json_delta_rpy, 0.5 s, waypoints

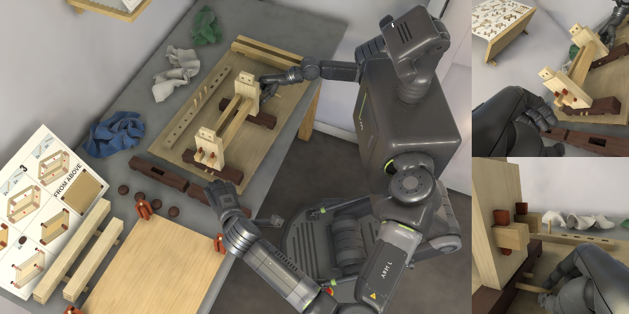R 347 -366 31, 48 47 -74, 84 -49 24, 0, tips 16 37 124, 17 55 126, 6 45 63, -10 43 56, -22 42 51. L 471 131 192, 23 -38 -90, -18 89 -42, 26, tips 15 -27 125, 21 -68 126, 4 -67 125, -12 -68 121, -27 -70 109. Base. Camera 412 679 1223, 2 -55 -83, -100 2 -3

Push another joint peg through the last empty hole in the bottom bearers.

{"right": {"position": {"x": 5.5, "y": 11.1, "z": 0.3}, "thumb": {"thumb_x": 1.8, "thumb_y": 8.5, "thumb_z": -2.4}, "index": {"index_x": 1.3, "index_y": -9.5, "index_z": -3.3}, "ring": {"ring_x": -0.3, "ring_y": -0.5, "ring_z": 0.5}, "little": {"little_x": 0.6, "little_y": 0.2, "little_z": 0.7}}, "left": {"position": {"x": -0.1, "y": -0.2, "z": 0.1}, "thumb": {"thumb_x": -0.1, "thumb_y": -0.1, "thumb_z": 0.0}, "ring": {"ring_x": 0.0, "ring_y": 0.5, "ring_z": 0.0}, "little": {"little_x": -0.8, "little_y": 0.5, "little_z": 0.1}}, "base": {"forward": 0.0, "left": -0.1, "turn_left": 0.0}}
